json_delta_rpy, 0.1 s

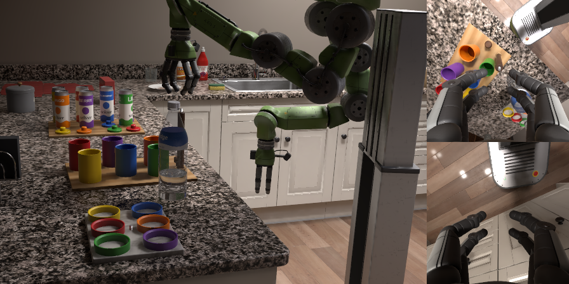R 246 -197 810, 0 -1 -100, 12 99 -1, 40, tips 18 -28 147, 18 28 146, -18 28 146, -18 -28 146. L 536 11 1192, 0 0 -100, -82 57 0, 37, tips 18 26 147, 18 -26 147, -18 -26 147, -18 26 147. Base. Camera 416 1641 1471, 1 -96 -26, -100 -2 3

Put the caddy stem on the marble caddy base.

{"right": {"grip": 0.32}, "left": {"position": {"x": 0.2, "y": -0.4, "z": -0.1}}, "base": {"forward": -0.9, "left": 10.3, "turn_left": -0.3}}
